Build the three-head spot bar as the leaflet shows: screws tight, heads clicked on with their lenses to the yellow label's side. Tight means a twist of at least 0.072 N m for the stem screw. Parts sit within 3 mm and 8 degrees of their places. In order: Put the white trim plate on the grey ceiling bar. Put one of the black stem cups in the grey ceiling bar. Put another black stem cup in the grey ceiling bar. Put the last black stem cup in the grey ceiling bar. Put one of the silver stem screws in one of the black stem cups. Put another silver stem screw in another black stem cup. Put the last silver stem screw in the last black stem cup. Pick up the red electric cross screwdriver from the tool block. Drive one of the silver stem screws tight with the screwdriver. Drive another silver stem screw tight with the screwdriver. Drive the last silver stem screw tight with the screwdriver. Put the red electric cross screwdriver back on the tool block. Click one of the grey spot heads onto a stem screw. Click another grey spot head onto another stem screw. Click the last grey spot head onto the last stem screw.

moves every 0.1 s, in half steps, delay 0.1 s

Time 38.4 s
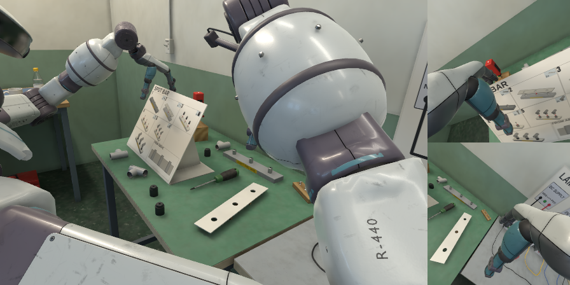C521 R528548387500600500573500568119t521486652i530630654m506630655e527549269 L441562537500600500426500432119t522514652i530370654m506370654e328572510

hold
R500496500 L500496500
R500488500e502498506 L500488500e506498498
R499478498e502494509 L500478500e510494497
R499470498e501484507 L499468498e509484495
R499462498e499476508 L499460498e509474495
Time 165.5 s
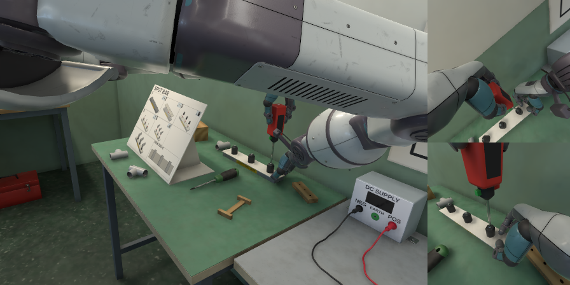C521 R555618473458586528557501582006t524540633i527577635m509554593e570515336 L552567478500600501410500457036t522472653i529415654m506415654e414523475

hold
hold
hold
Lt500481496m500506498
hold
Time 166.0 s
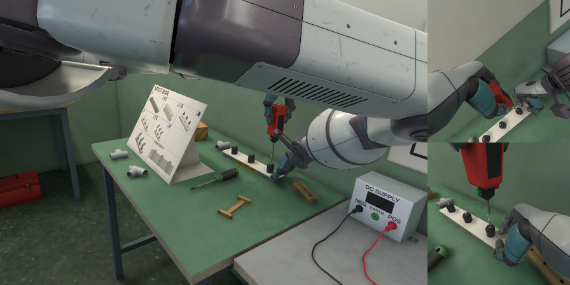C521 R555618473458586528557501582006t524540633i527577635m509554593e570515336 L552567478500600501410500457036t524472653i529415654m506416654e414523475

L500506500
L500502500500500500500t497482496m501505499
L500498500500496500500
L503498501500488500500
Rt499499501 L503498501500482500500
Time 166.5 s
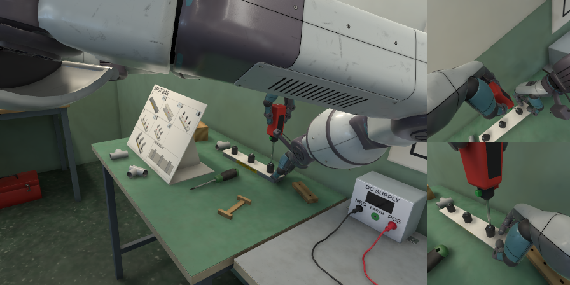C521 R555618473458586528557501582006t524539633i527577635m509554593e570515336 L552567478499600501412500452036t524472653i529415654m506415655e414523475

L502496499500480500500
L500494500500482500500t497483496i500511497m500505498
L502488499500488500500
L500488500t500484497
L502492499500498500500t501483497
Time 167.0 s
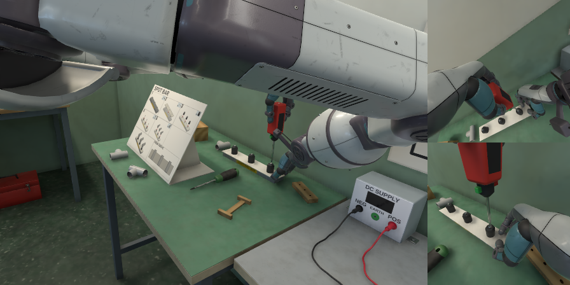C521 R555618473458586528557501582006t524539633i527577635m509554593e570515336 L552565478500600501419500441037t520472653i529415654m506414655e416522474

hold
hold
Rt498500501
R499500498 L498492501
R500476500 L497466503e499478507
R501446497499500498500 L492442512500502500500t502484497i500509498e495466513
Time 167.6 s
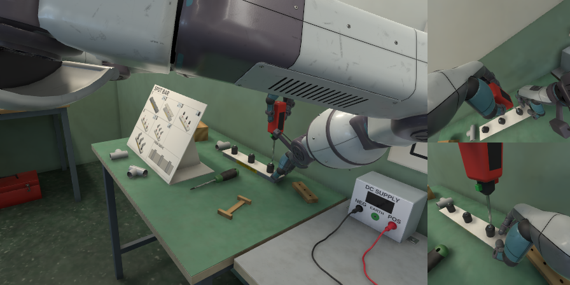C521 R555617473458586528557501582006t523540633i527577635m509554593e570514336 L552563478499600501419500441037t520472653i529415654m506414655e416521475

R502422490498500494500t501500500 L475432533500504500500e478464520
R501418473493498490500 L456446554498506501500e459474526
R505418456489496485500 L443462575e446482530
R509424440487496484500 L438480584498504501500e440490528
R514434426486496482500 L437492586498506501500e439496525
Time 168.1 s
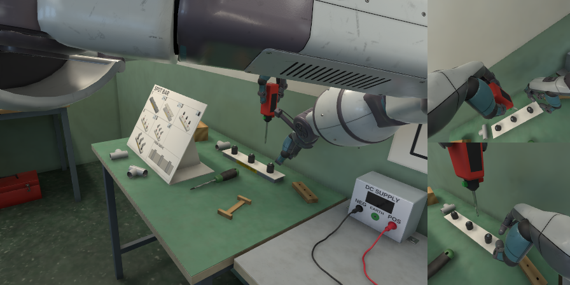C521 R557597466466591524557500582006t524540634i527577635m509554593e573501324 L543550491499600501417500444037t521472653i529415654m506414655e405514481

R516438421485496480500 L437494586e440496522
R517438418485496480500 L437494586500504500500e441496519
R514440417485494480500 L436498584501504502500e446498517
R514440417485494480500 L436500584501504502500e447496514
R514444422485496480500 L437498586500504500500e451496513
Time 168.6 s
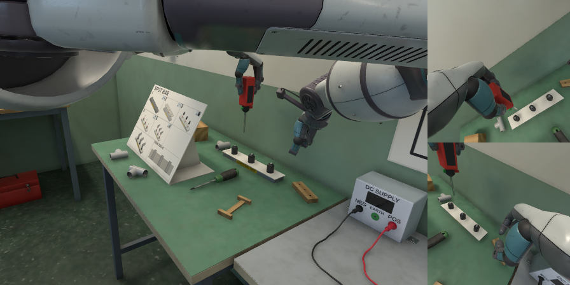C521 R562580445483598512554499584006t524540634i527577635m509554593e573491305 L526549514499600500415499447037t521472653i529415654m506414655e390514486

R515448428486496482500 L437496586500504500500e455494511
R511458441487496484500 L437498586500504500500e458496509
R507472460488496488500 L437500586500504500500e462494508
R504486479490498491500 L437498586500504500500e466494506
L439498585500504500500e472492506
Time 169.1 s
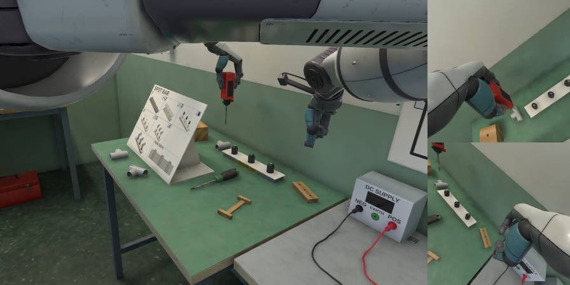C521 R566569429498600502551499586006t524540634i527577635m509554593e572488294 L509549537499600500413499451037t521472653i529415654m506414655e379512488

R501500497497500497500 L437500586t502484497e476492506
L437498586501504502500e482492504
L438498584e488492503
R500500500 L438504584500504500500e492492501
L439514581500504500500e498494501
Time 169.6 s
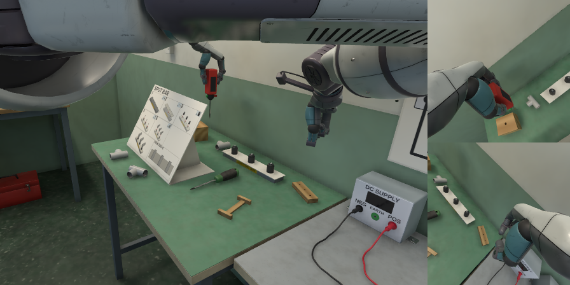C521 R566569428500600500551500586006t524540634i527577635m509554593e572488294 L492549560498600500411498454037t521472653i529415654m506414655e375510489

L447528573503504501500e504500498
L459540557503504501500e508508499
L475544533501504502500e507514497
L489536514e506514498
L499516503e502506499
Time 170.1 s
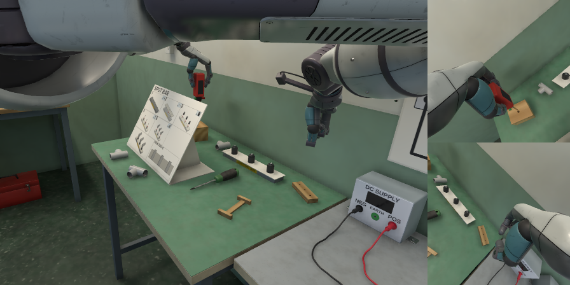C521 R566569429500600500551500586006t524540634i527577635m509554593e572488294 L481559575498600500409498458037t521472654i529415654m506414655e377512489

hold
hold
hold
hold
hold
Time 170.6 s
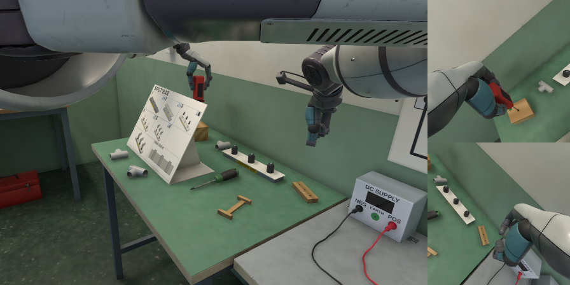C521 R566569429500600500551500586006t524540634i527577635m509554593e572488294 L481560575497600501409498458037t521472654i529415654m506414655e377513489

R499502498
R499502498
hold
hold
L498510501497500499500
L498524501
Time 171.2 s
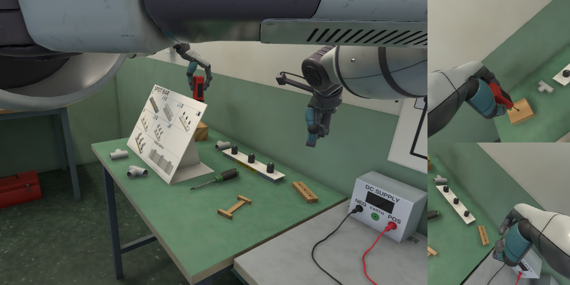C521 R566569428500600500551500586006t524540634i527577635m509554593e572488294 L481560575497600500409498458037t521472653i529415654m506414655e377513489

L500540500
L502546499
R500500500 L500552500
L497568499t502483496i500510498
L501556502
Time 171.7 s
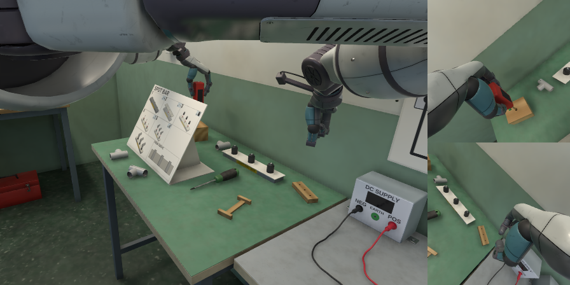C521 R566569428500600500551500586006t524540634i527577635m509554593e572488294 L481572575498600499409497458037t522472654i529415654m506415654e379520487

L500530504
L497516499
hold
hold
hold
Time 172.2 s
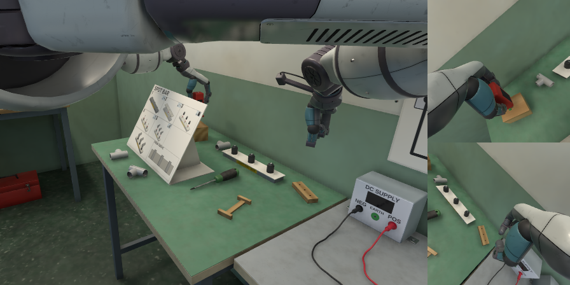C521 R566569428500600500551500586006t524540634i527577635m509554593e572488294 L481579575498600499409498458037t522472653i530414655m506414655e379522486

L500502500t501488497i500508498m500504498
Lt500496499i500503499m500502499
L499498498t500501500i500499500m500499500
hold
Li500499500m500499500
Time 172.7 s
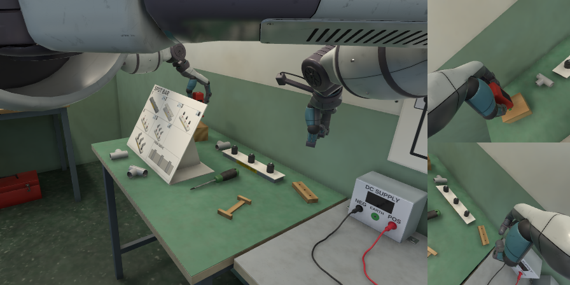C521 R566569428500600500551500586006t524540634i527577635m509554593e572488294 L481579575498600499409498458041t522474653i530413655m506413654e379522486

Lt500501500i500499500m500499500
Lt500502500i500497500m500497500
Lt500506500i500493500m500493500
Li500493500m500493500
hold
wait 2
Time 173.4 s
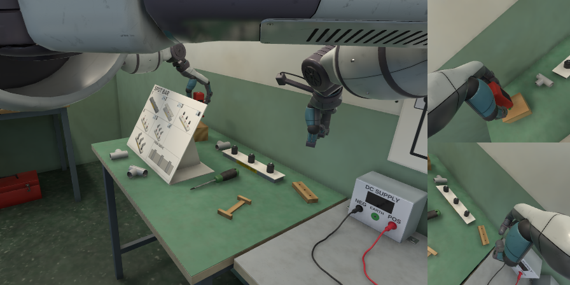C521 R566569428500600500551500586006t524540634i527577635m509554593e572488294 L481579575498600499409498458054t521480653i530405655m506405655e379521486

Lt499500500
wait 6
L500498500
hold
hold
hold
Ri500500501
Rt501496505i499505507
Rt501484515i496521517
Rt501464520i495540518
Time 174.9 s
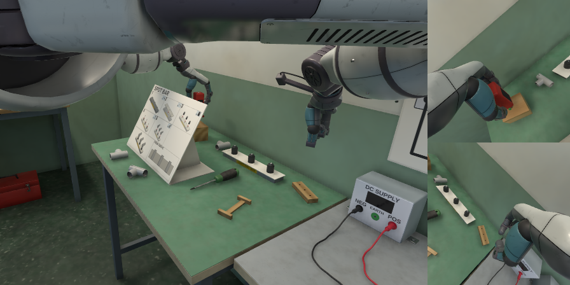C521 R566569428500600500551500586010t524537636i526581640m509554593e572488294 L481578575498600499409498458054t521480653i530405655m506405655e379521486

Rt498457514i497540510
Rt499468505i499529500
Rt497481498i500513497
Rt498491498
hold
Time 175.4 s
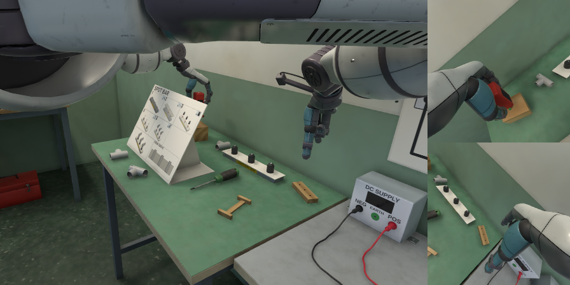C521 R566569428500600500551500586081t522490653i521627653m509554593e572488294 L481578575498600499409498458054t521480653i530405655m506405655e379521486

Rt499501500i500499500
R495502509500492500500t500506501i500496501 L500482500
R487506525498480496500t500509501i500494501 L500456500e494474507
R474512551498472494500t500510501i500494500 L500436500
R461520576497466493500t500510500i500494499 L498432501
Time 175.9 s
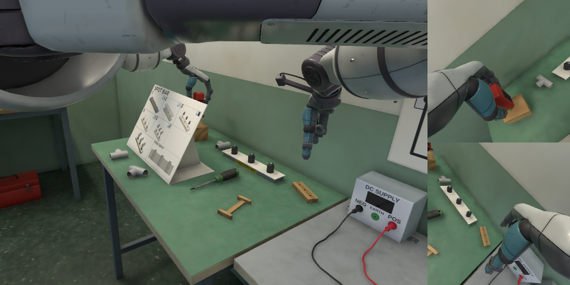C521 R564570432502600499543500590071t522494653i522617656m509554593e573487300 L481572575498600500409498458054t521480653i530405655m506405655e378517487

R456526593497464493500t500510500i500497498e511496604 L496438491498502501500
R453524601497466493500t500511500e507494611 L494434476498504501500
R451524602499468492500t500511500i500497499e500496611 L488442448498506501500
R449524599499468494500t500510500i500493500e495500609 L480454419500506500500
R448524597501468493500t500503500i500490500e490502607 L476468399498508501500
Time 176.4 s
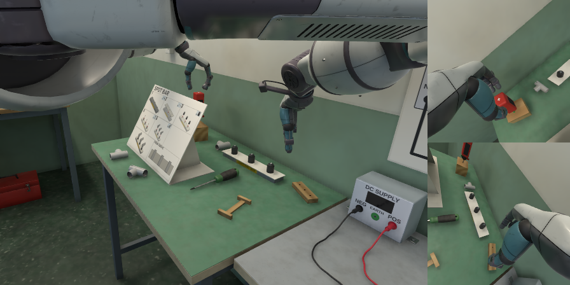C521 R552577457509600498513501599051t522511653i522611655m509554593e573486329 L479556567497600500408497461054t521480653i530405655m506405655e366514489

R450526596501470493500t500502500i500496500e485506605 L474482391497510499500
R452524600501470493500t500502500i500496500e478506605 L475482393497510499500
R453524601501470493500t500501500e474508605 L474480396498510501500
R452526600501470493500t500509499i500490499m500500498e469510603 L474480396496512502500
R451528598503470492500t500501500i500499500m500500501e465512600 L474476396497514499500
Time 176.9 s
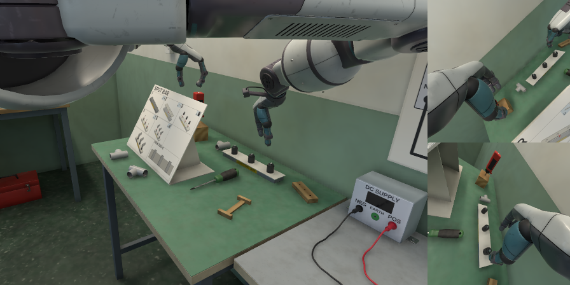C521 R539583484516599501484502599043t522515653i522602655m509554593e567488358 L473549539497600501405498468054t521480653i530405655m506405655e345516487

R453524597504468494500t500505500i500495500m500500499e459514596 L474472396497514499500e444494492
R452526595504468494500t500496500i500503500m500500501e456522593 L472478395497512499500e446492491
R454524599506470493500e450528591 L472476395497510499500
R451530598504470494500e445540589 L472482395497510499500
R453528597504470494500e441550585 L474486400496508500500
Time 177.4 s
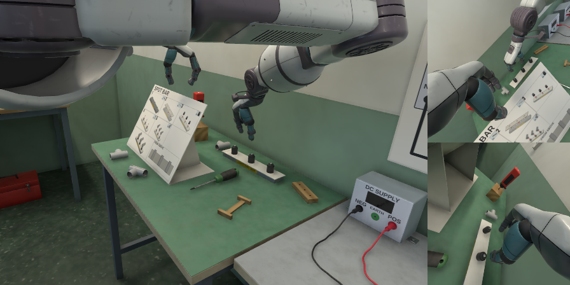C521 R526591510520598508457501590041t522516653i522600654m509554592e554494384 L465543511498600502402499479054t521480653i530405655m506405655e331514484

R453528597506468493500e437558580 L478488409496508500500
R455534596506468493500 L481490427496506500500
R456540593506468493500 L488496446497506499500
R459546586506468493500 L494498472497504499500
R465554574508468492500 L498500490
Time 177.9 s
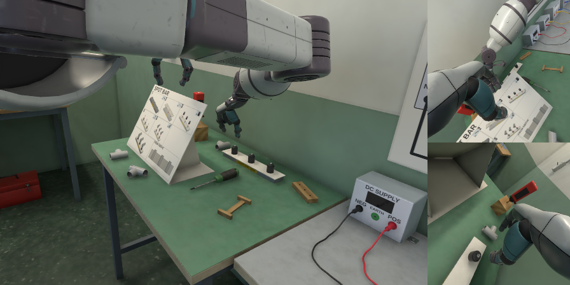C521 R513599536521596518432502573042t522515653i522600654m509554593e533514405 L460540492500600501401500484054t521480653i530405655m506405655e325514483

R475558552506472493500 L499500498
R488554527505480496500
R498536510506488498500
R502518499
hold
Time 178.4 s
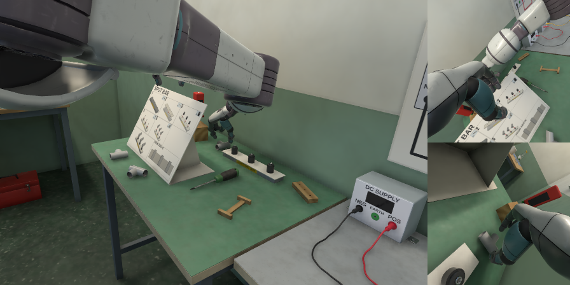C521 R508611546520594526419501559042t522515653i522600654m509554593e518526412 L460540491499600500401499485054t521480653i530405655m506405655e324514483

R500500500499500498500
hold
hold
hold
hold
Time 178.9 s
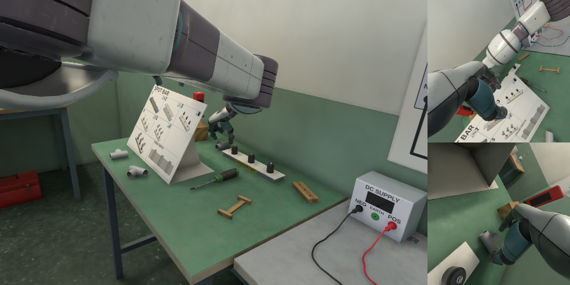C521 R508611546521594526419502559042t522515653i522600654m509554593e517526413 L460540491500600500401500485054t521480653i530405655m506405655e324514482

hold
hold
hold
R500512500
R500526500
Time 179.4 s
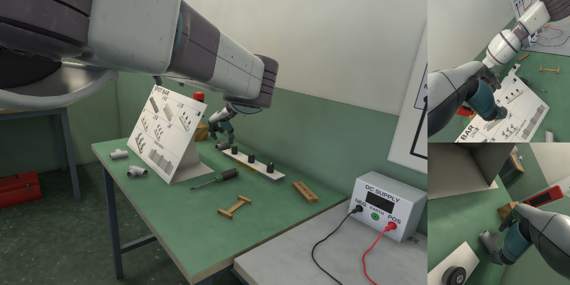C521 R508612546521594526419502559042t522515653i522600654m509554593e517526413 L460540491500600500401500485054t521480653i530405655m506405655e324514482

R500532500
R500524500
R502510499
R500504500
Re501494502
